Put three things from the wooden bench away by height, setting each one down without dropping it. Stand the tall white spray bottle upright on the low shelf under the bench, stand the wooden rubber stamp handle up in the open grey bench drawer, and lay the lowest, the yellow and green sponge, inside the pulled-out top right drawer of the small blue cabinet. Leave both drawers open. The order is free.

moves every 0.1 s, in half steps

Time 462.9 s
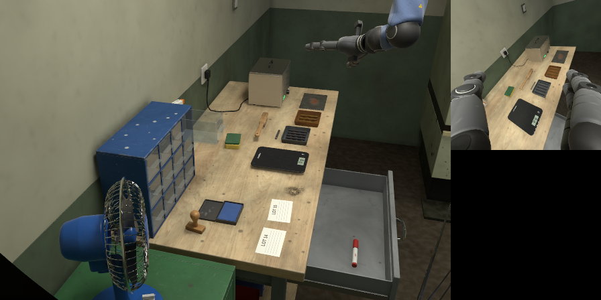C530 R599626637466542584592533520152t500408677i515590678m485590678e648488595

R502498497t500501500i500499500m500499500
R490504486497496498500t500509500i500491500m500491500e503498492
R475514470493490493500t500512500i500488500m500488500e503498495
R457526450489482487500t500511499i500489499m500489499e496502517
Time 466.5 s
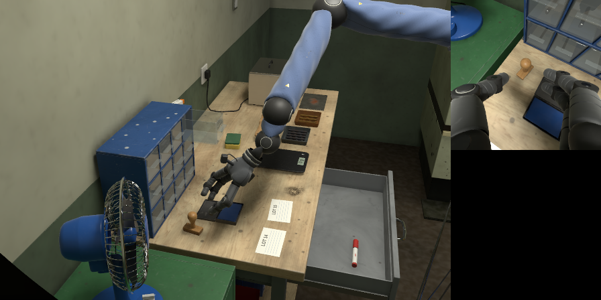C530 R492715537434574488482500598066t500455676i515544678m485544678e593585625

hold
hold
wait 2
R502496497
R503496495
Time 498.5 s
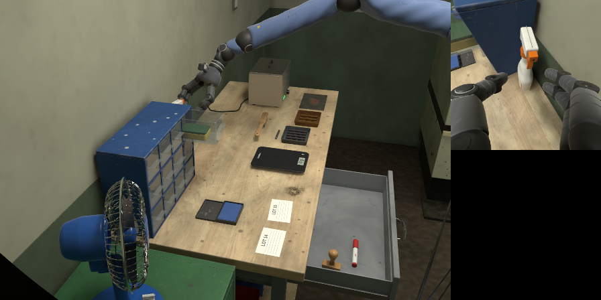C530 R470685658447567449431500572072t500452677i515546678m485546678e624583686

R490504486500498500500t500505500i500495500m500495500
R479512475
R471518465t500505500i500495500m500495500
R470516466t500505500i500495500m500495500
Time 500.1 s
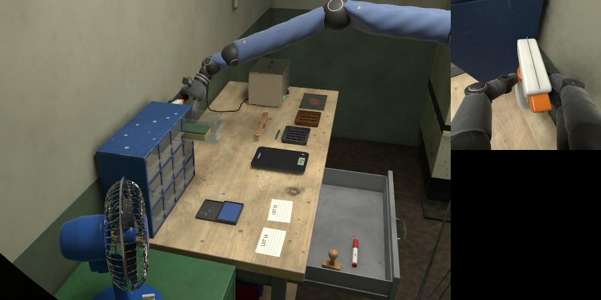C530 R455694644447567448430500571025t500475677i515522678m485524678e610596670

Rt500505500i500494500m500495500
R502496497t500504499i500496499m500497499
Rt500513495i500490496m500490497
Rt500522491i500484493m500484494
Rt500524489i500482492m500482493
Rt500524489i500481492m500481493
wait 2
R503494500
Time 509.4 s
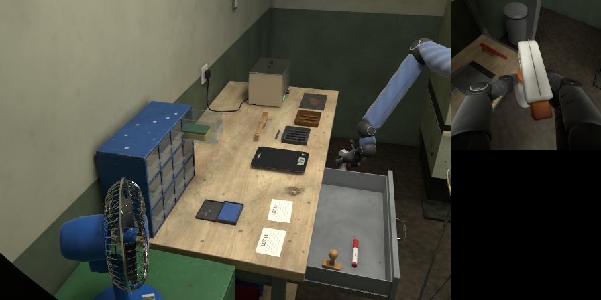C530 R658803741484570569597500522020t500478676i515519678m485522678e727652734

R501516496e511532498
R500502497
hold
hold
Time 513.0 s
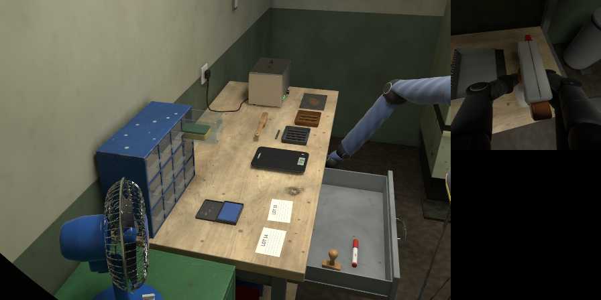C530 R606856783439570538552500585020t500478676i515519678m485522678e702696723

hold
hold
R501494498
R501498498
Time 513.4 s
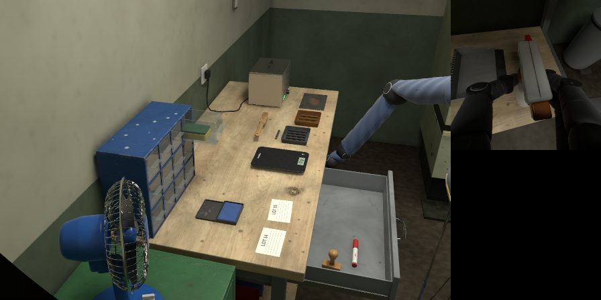C530 R606856783439570538552500585020t500478676i515519678m485522678e702696723

R502500497
R504500498
R504500498
R502492497
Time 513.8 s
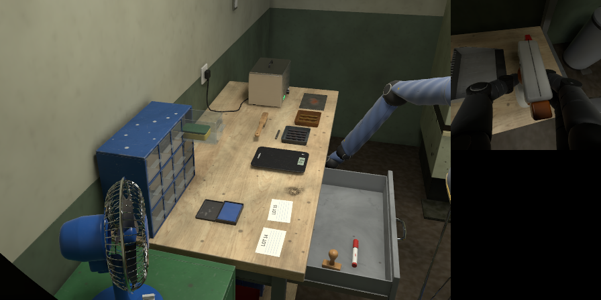C530 R606857783439570538552500585020t500478676i515519678m485522678e701697723

hold
hold
R501492498
hold
hold
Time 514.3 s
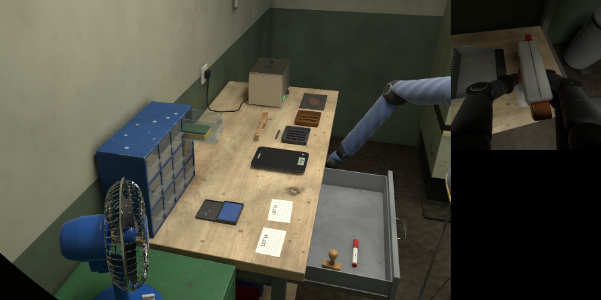C530 R606856783439570538552500585020t500478676i515519678m485522678e702697723

R500496500t500515495i500489496m500488496
Rt500503499i500498499m500498499
Rt500499500i500501500m500501500
Rt500498500i500502500m500502500
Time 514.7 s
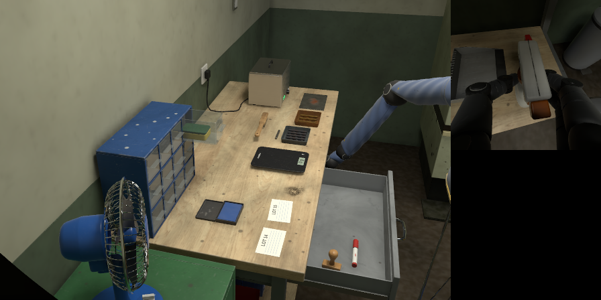C530 R606856783439570538552500585024t500476677i515521678m485524678e701697723

Rt500497500i500503500m500503500
Rt500494500i500508500m500506500
Rt500485499i500518499m500514500
Rt500483499i500515500m500512500
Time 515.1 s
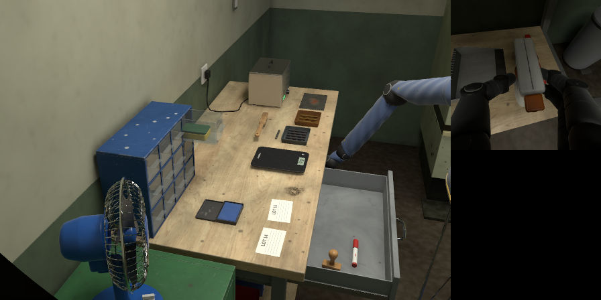C530 R606857783439570538552500585045t500465676i515532678m485533678e701697723

Rt500490500
Rt500498500i500503500
R507494493
R523494485
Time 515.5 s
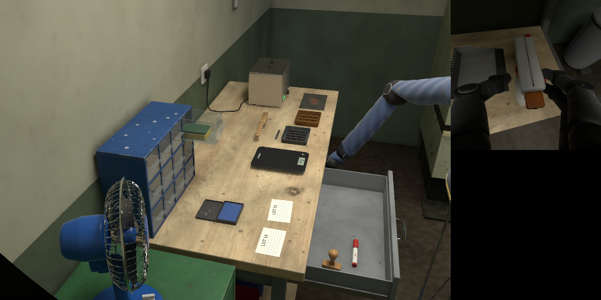C530 R607856783439570538552499585056t500459676i515538678m485538678e702697723

R543496474t500501500
R559498461
R571496455
R575496453
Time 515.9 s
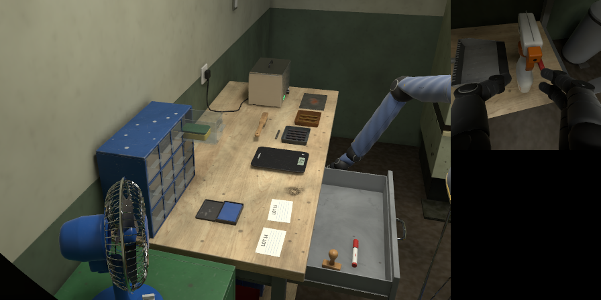C530 R618856776440570538553499585056t500460676i515538678m485538678e710693726

R570496457
R562498461
R550498467
R536498477
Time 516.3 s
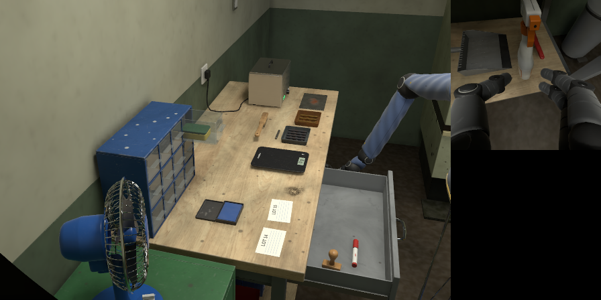C530 R632856767440570538553499585056t500460676i515538678m485538678e718690728

R523496485
R509496491
hold
R500496500
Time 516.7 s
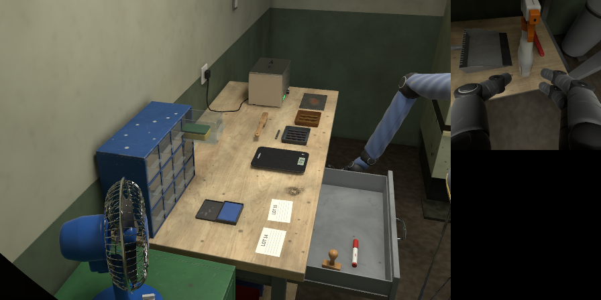C530 R634857766439570538552500585056t500460676i515538678m485538678e720690728

hold
hold
hold
hold
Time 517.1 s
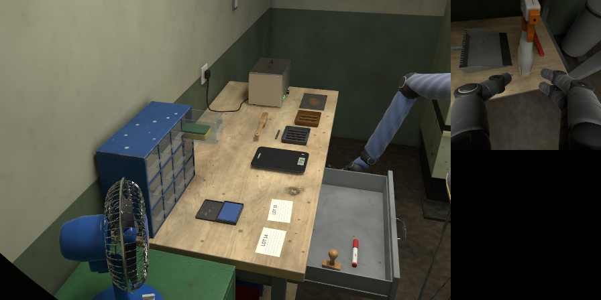C530 R634856766439570538552500585056t500460676i515538678m485538678e720690728

hold
hold
hold
hold
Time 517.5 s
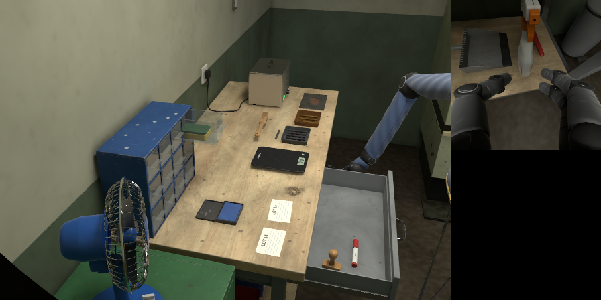C530 R634856766439570538552500585056t500460676i515538678m485538678e720690728

done
